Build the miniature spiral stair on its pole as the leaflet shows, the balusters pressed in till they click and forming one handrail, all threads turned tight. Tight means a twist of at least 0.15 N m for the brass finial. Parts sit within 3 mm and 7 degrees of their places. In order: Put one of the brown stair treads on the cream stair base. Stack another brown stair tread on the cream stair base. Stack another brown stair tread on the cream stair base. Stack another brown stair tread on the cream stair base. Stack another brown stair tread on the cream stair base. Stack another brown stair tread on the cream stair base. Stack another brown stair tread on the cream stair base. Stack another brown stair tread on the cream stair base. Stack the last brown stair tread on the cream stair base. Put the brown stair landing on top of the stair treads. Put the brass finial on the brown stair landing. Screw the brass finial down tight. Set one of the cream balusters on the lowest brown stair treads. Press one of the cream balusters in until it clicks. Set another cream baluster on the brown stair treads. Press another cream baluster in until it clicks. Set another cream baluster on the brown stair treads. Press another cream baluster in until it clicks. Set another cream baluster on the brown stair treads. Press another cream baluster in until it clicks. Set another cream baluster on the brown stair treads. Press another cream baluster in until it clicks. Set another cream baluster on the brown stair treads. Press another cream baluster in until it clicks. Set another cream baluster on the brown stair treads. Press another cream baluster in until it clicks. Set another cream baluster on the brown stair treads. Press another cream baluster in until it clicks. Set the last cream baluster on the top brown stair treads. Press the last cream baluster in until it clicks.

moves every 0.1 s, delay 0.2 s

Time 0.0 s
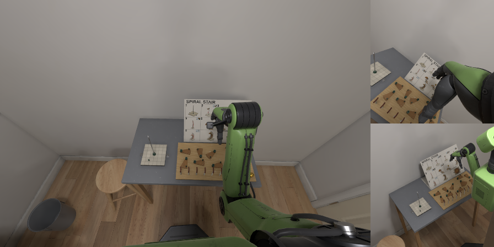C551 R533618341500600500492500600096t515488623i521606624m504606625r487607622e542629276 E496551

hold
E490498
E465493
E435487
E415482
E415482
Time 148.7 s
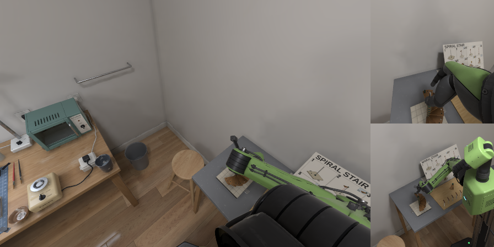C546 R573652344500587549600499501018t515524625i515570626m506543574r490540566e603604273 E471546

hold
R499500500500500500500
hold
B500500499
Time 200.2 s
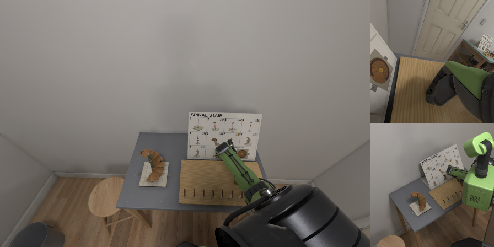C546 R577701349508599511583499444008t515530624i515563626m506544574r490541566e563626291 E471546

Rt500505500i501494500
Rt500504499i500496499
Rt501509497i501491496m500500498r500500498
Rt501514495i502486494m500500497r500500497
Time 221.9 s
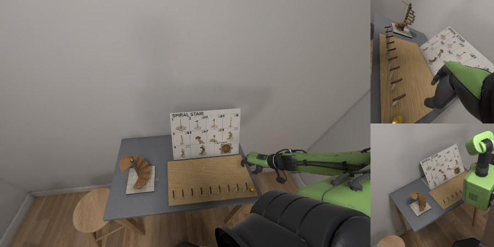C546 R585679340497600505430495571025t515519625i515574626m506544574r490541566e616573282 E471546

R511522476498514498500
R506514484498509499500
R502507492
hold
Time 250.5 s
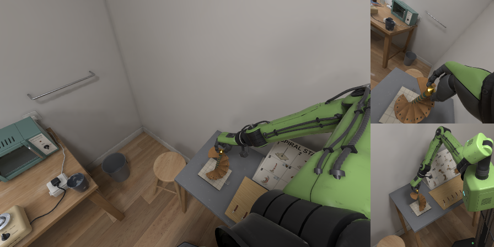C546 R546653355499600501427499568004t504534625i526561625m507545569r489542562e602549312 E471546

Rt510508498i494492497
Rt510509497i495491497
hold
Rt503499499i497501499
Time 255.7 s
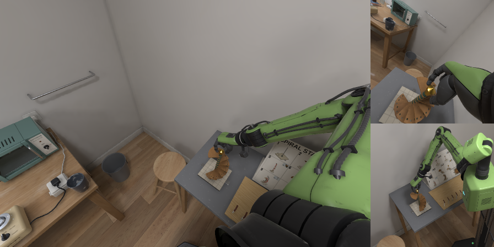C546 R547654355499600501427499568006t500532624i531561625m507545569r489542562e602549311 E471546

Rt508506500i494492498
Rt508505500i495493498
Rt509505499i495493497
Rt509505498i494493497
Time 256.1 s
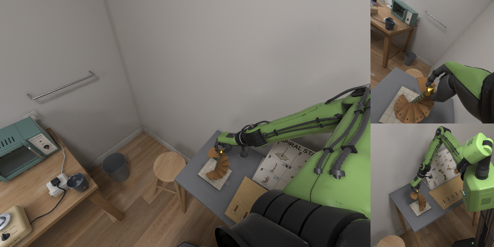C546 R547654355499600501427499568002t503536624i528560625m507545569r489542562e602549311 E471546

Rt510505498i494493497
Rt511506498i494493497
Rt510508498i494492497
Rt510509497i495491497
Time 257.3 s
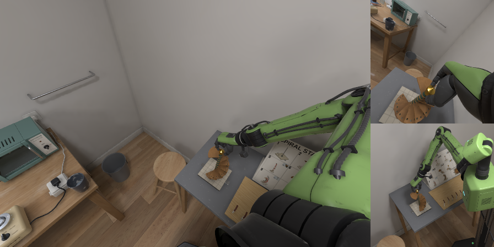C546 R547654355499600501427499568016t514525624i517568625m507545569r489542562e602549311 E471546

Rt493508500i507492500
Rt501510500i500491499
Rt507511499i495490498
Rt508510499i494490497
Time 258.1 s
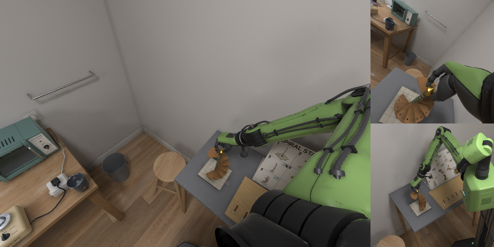C546 R547654355499600501427499568002t503536624i528560625m507545569r489542562e602549311 E471546

Rt510506498i493493497
Rt510507498i493492497
Rt510508498i495491497
Ri496490497
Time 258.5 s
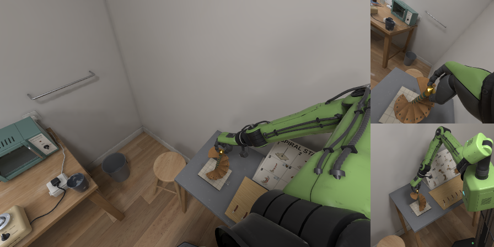C546 R547654355499600501427499568008t508531624i522563625m507545569r489542562e602549311 E471546

Rt507510497i498490497
Rt503498499i498502499
Rt501495499i499504499
Rt499495500i501504500
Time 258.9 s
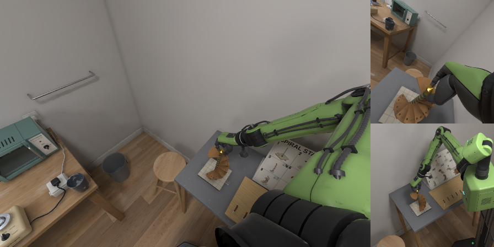C546 R547654355499600501427499568011t515529625i515565625m507545569r489542562e602549311 E471546

Rt493498500i506502500
Rt488502500i512498500
Rt485507500i514494500
Rt490508500i510492500
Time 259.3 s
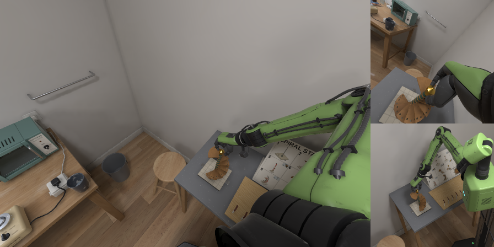C546 R547654355499600501427499568016t509526624i521568625m507545569r489542562e602549311 E471546

Rt498509500i503492499
Rt505510499i496490498
Rt508510499i494490498
Rt508506500i494492498
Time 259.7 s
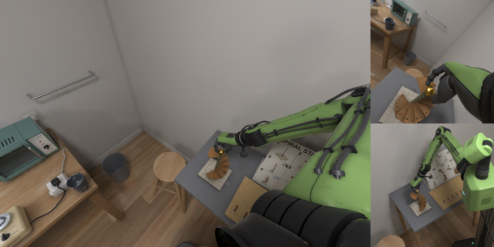C546 R547654355499600501427499568002t502535624i530559624m507545569r489542562e602549311 E471546

Rt508505500i495493498
Rt509505499i495493497
Rt510505498i495494497
Rt511506498i494493497
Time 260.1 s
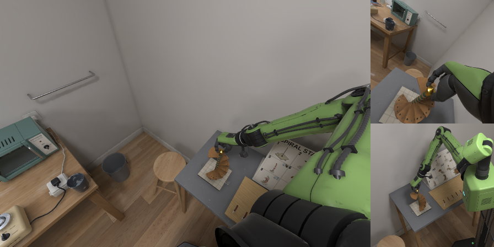C546 R546653355499600501427499568003t503535625i527560625m507545569r489542562e602549312 E471546

Rt511506498i494493497
Rt510508498i493492497
Rt510509497
Ri497490497
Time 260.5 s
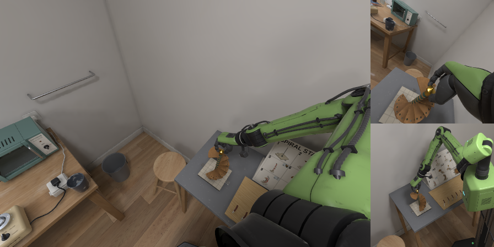C546 R547654355499600501427499568009t510530625i520564625m507545569r489542562e602549311 E471546

Rt503499500i498501500
Rt502496500i499504500
Rt500495500
Rt496497499i504502499
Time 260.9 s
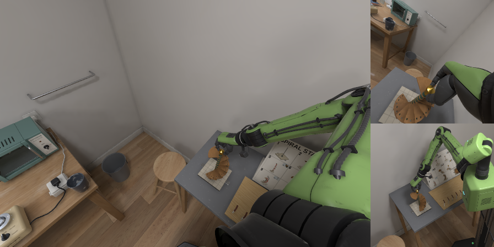C546 R547654355499600501427499568011t515529625i516565625m507545569r489542562e602549311 E471546

Rt490500500i510499500
R500500500t486505500i514495500
Rt487507500i512493500
Rt494509499i505492499
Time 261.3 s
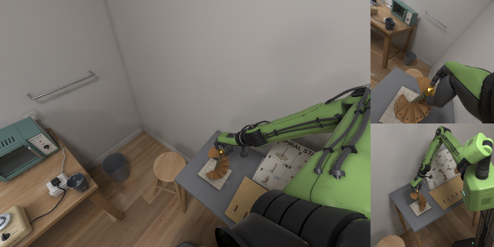C546 R547654355499600501427499568015t506526625i525567625m507545569r489542562e602549311 E471546

Rt502510499i498491498
Rt508511499i494490498
Rt509507500
Rt508505500i495493498
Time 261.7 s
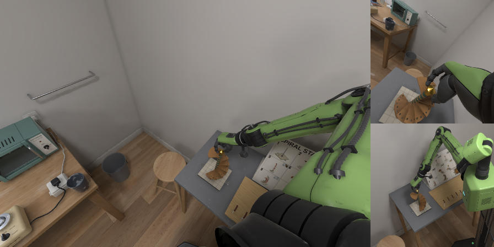C546 R547654355499600501427499568002t501536624i530559625m507545569r489542562e602549311 E471546

Rt508505499i495493497
Rt509505499i494493497
Rt510505498i494493497
Rt511506498i494493497
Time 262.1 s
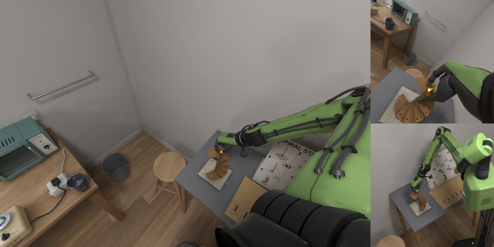C546 R546654355499600501427499568004t504534624i526561625m507545569r489542562e602549311 E471546

Rt511507498i494492497
Rt510508498i494491497
Rt509509497
Rt504499500i497500500
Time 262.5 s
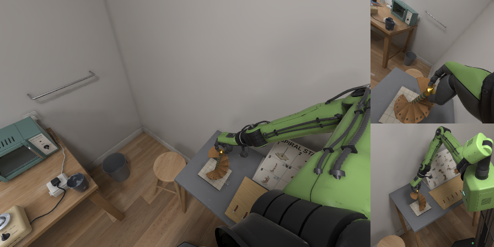C546 R547654355499600501427499568009t510531625i520564625m507545569r489542562e602549311 E471546

Rt503497500i499502500
Rt501495500i499504500
Rt498496499i502503499
Rt492499499i508501499
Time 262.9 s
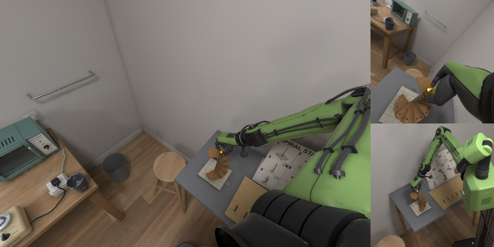C546 R547654355499600501427499568013t515528625i515566626m507545569r489542562e602549311 E471546

Rt487504500i513497500
Rt486507500i513493500
Rt491508500i508492500
Rt499509500i501491499
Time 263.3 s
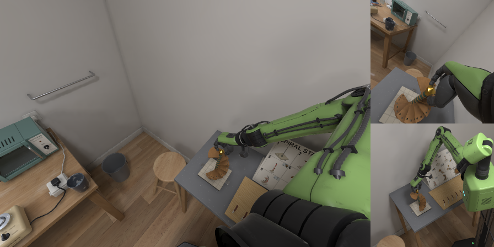C546 R547654355499600501427499568014t505527624i525567625m507545569r489542562e602549311 E471546

Rt506510500i495490498
Rt509510499i494490497
Rt509505500i495492498
Ri495493497
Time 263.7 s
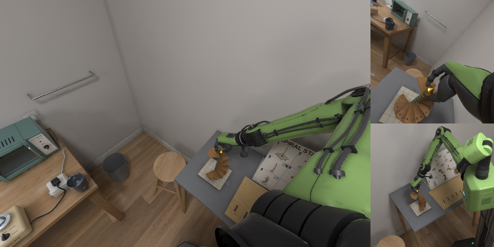C546 R547654355499600501427499568001t502536624i529559625m507545569r489542562e602549311 E471546

Rt509504499i495493497
Rt510505498i494493497
Rt510505498i493493497
Rt511506498i493492497
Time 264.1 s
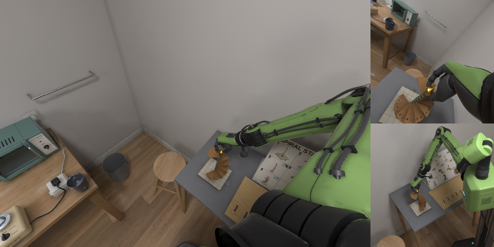C546 R547654355499600501427499568004t504534625i526561625m507545569r489542562e602549311 E471546

Rt510508498i494491497
Rt509509497i496491497
hold
Rt503498499i498501499
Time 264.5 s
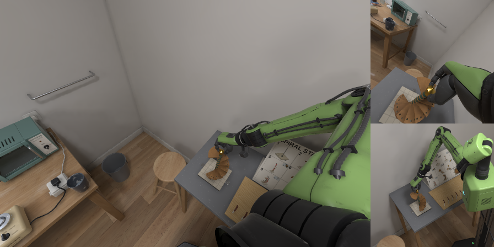C546 R547654355499600501427499568010t512530625i518564626m507545569r489542562e602549311 E471546

Rt501495500i499504500
Rt499495500i500504500
Rt494497500i505502500
Rt489502500i511498500
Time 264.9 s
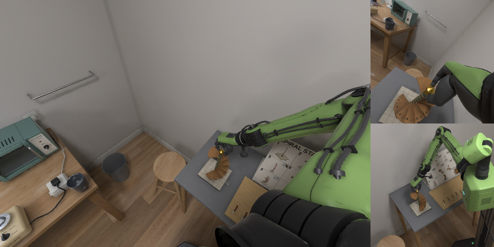C546 R547654355499600501427499568014t516527624i515567625m507545569r489542562e602549311 E471546

Rt486506500i514494500
Rt489508500i511492500
Rt496508500i504492499
Rt503510499i497491498
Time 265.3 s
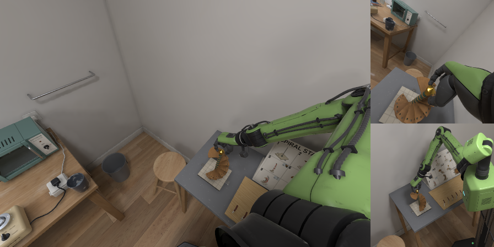C546 R547654355499600501427499568012t503528625i528565625m507545569r489542562e602549311 E471546

Rt508511499i494490497
Rt508506500i494492498
Rt508505500
Rt509505499i495493497
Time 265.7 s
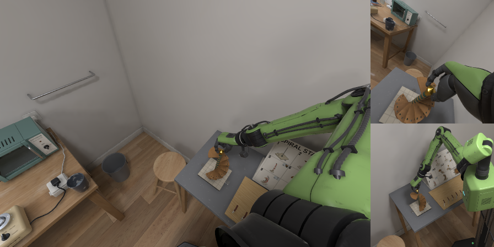C546 R547654355499600501427499568001t502536624i528559625m507545569r489542562e602549311 E471546

Rt509505498i494493497
Rt510505498i494493497
Rt510506498i493493497
Rt510508498i494492497
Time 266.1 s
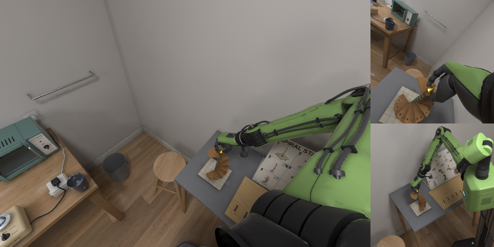C546 R547654355499600501427499568006t506533625i525562625m507545569r489542562e602549311 E471546

Rt509509497i495491497
Rt508510497i497490497
Rt503499499i497500499
Rt502496500i499503500
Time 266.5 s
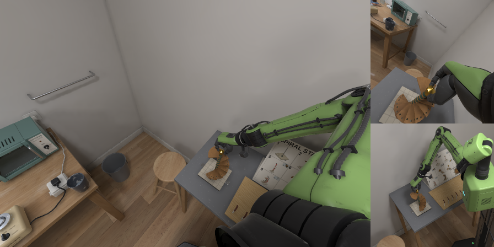C546 R547654355499600501427499568010t514530625i516565625m507545569r489542562e602549311 E471546

Rt501495500i500504500
Rt497497500i503503500
Rt491500500i509500500
Rt485504500i513496500
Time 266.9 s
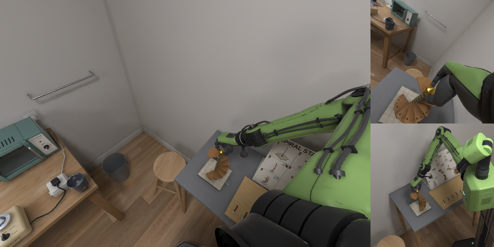C546 R547654355499600501427499568015t516526625i515568625m507545569r489542562e602549311 E471546

Rt486507500i513493500
Rt493508499i507492499
Rt501510499i500491498
Rt507511499i495490498
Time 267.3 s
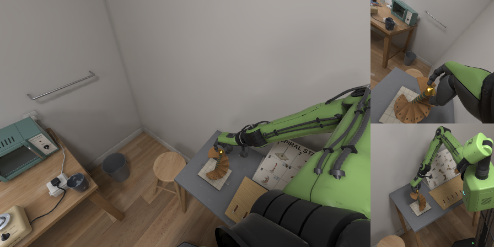C546 R547654355499600501427499568010t500530625i530564625m507545569r489542562e602549311 E471546

Rt508510499i494490497
Rt508505500i495493498
Ri495493498
Rt509504499i494494497
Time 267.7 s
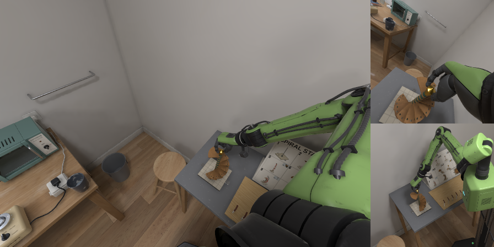C546 R547654355499600501427499568001t502536624i529559625m507545569r489542562e602549311 E471546

Rt510505498i494494497
Rt511505498i493493497
Rt511507498i494492497
Rt510508498i494491497
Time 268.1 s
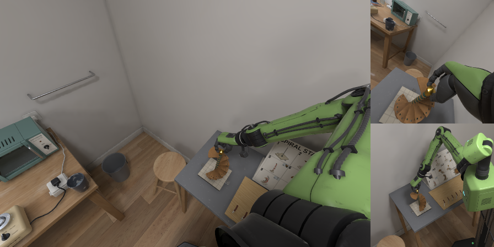C546 R547654355499600501427499568006t506533624i524562625m507545569r489542562e602549311 E471546

Rt509509497i496491497
hold
Rt503498500i498502500
Rt501495500i499504500
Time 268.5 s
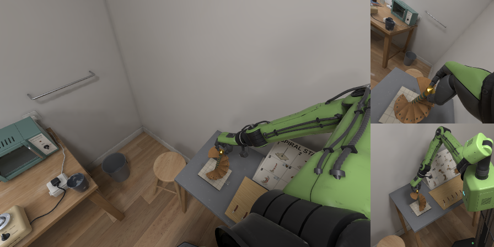C546 R547654355500600501427499568010t514530625i516565625m507545569r489542562e602549311 E471546

Rt499495500i501504500
Rt493498500i506501500
Rt488502500i512497500
Rt486506500i514494500
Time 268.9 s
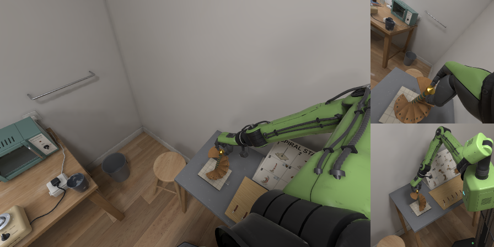C546 R547654355499600501427499568016t515526624i516568625m507545569r489542562e602549311 E471546

Rt490508500i510493500
Rt497509500i502492499
Rt505510499i496490498
Rt509511499i494489497
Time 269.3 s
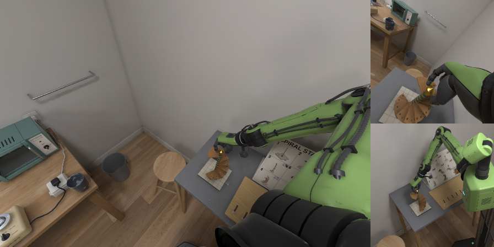C546 R547654355499600501427499568005t500533625i531561625m507545569r489542562e602549311 E471546

Rt509506500i495492498
Rt508505499i495493497
Rt509505499i495493497
Rt509505498i494493497
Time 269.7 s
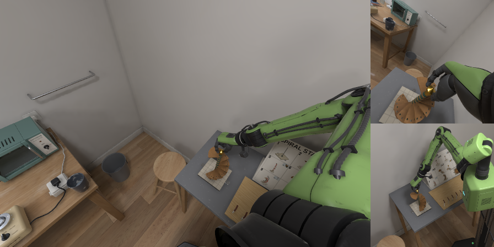C546 R547654355499600501427499568002t503536625i528559625m507545569r489542562e602549311 E471546

Rt510505498i493493497
Rt511506498i493493497
Rt511507498i494492497
Ri495491497
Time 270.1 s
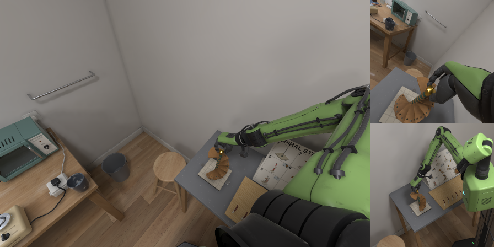C546 R547654355499600501427499568008t508531625i521564626m507545569r489542562e602549311 E471546

Rt508509497
Rt503499499i498500499
Rt501496500i499503500
Rt500495500i500504500
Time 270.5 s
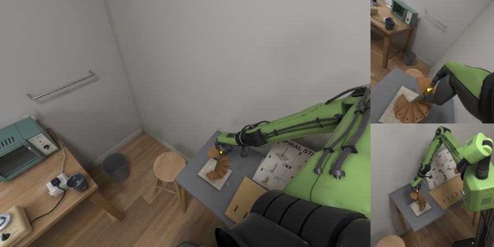C546 R547654355499600501427499568010t515530625i515565625m507545569r489542562e602549311 E471546

Rt496497500i504502500
Rt490500500i510499500
Rt486505500i514495500
Rt487507500i512493500
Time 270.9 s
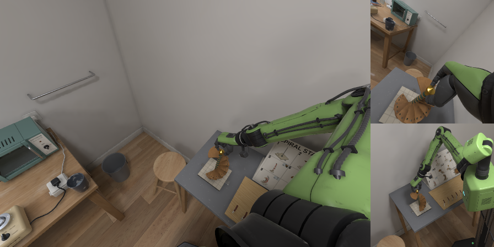C546 R547654355499600501427499568016t513525624i518568625m507545569r489542562e602549311 E471546

Rt494508500i505492499
Rt502510499i498491498
Rt508511499i494490498
Rt509507500
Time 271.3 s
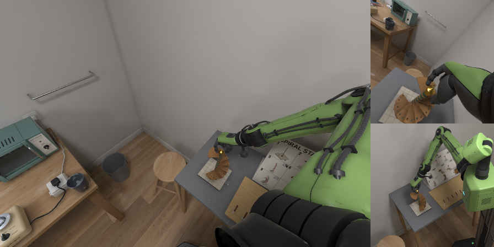C546 R547654355499600501427499568005t499532625i531561625m507545569r489542562e602549311 E471546

Rt508505500
Rt509504499i496493497
Rt509505499i494493497
Rt510505498i493493496
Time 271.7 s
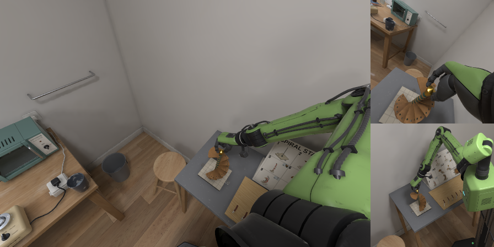C546 R547654355499600501427499568002t503536625i528560626m507545569r489542562e602549311 E471546

Rt510506498i493493497
Rt511507498i494492497
Rt510508497i495491497
Rt509509497i496490497
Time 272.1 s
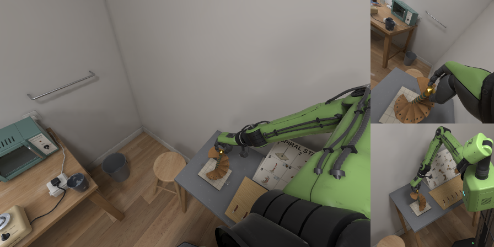C546 R547654355499600501427499568008t508531625i521564625m507545569r489542562e602549311 E471546

Rt504499499i497500499
Rt502497500i499502500
Rt501495500i500504500
Rt498497500i502503500
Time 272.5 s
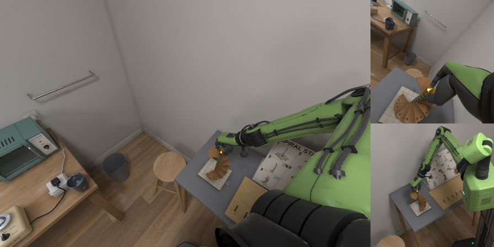C546 R547654355499600501427499568012t515528624i515566625m507545569r489542562e602549311 E471546

Rt492499500i508501500
Rt486503500i512497500
Rt485507500i513493500
Rt491508500i508492499
